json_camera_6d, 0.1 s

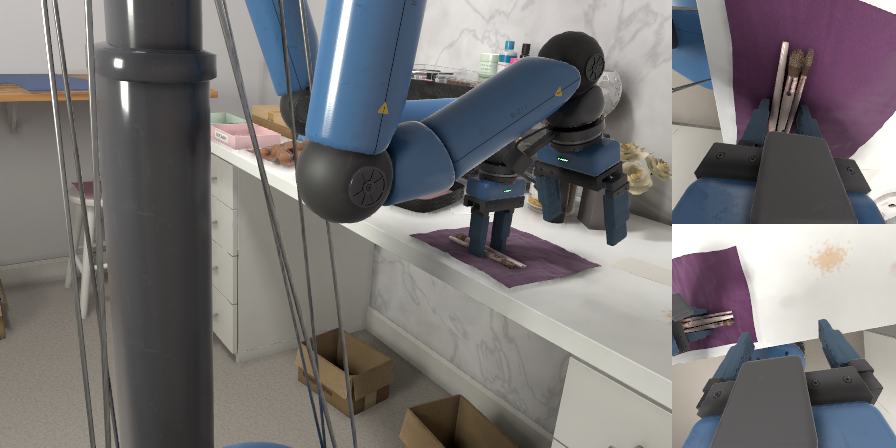R 337 -4 818, 27 83 49, 51 31 -80, 94. L 264 39 1045, -6 94 33, 85 -12 51, 41. Base. Camera 1126, 6 -94 -32
{"right": {"position": [0.337, -0.004, 0.818], "rotation": [0.815, -0.468, 0.340, 0.512, 0.307, -0.802], "gripper": 0.094}, "left": {"position": [0.264, 0.039, 1.045], "rotation": [-0.521, -0.307, 0.796, 0.851, -0.125, 0.509], "gripper": 0.041}, "base": [0.000, 0.000, 0.000]}

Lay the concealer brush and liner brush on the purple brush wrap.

{"right": {"position": [0.337, -0.004, 0.818], "rotation": [0.815, -0.468, 0.340, 0.512, 0.307, -0.802], "gripper": 0.094}, "left": {"position": [0.265, 0.029, 1.041], "rotation": [-0.522, -0.306, 0.796, 0.851, -0.125, 0.510], "gripper": 0.041}, "base": [0.000, 0.000, 0.000]}
